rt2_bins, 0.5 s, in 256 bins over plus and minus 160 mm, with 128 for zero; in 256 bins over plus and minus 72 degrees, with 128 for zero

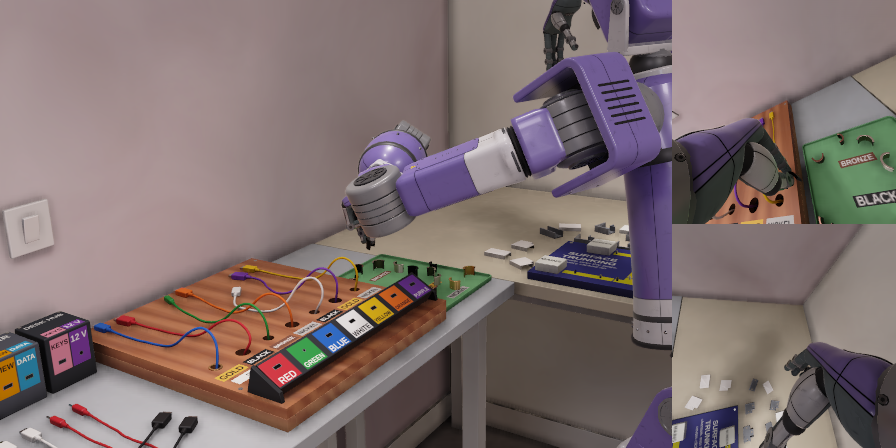R 562 -368 438, -44 18 -88, 83 -29 -47, 96, tips 15 -12 123, 21 106 124, 4 106 125, -13 107 122. L 535 228 130, -4 -3 -100, -80 -60 5, 0, tips 15 -39 124, 17 -52 126, 6 -44 67, -10 -41 60. Base. Camera -764 1141 645, 80 -52 -29, -55 -83 -5

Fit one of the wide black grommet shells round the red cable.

0 128 128 128 128 128 128 0 128 128 128 128 128 128 128 128 128 128 128 128 92 233 135 127 129 120 255 128 128 128 128 128 128 128 128 128 128 128 128 128 128 128
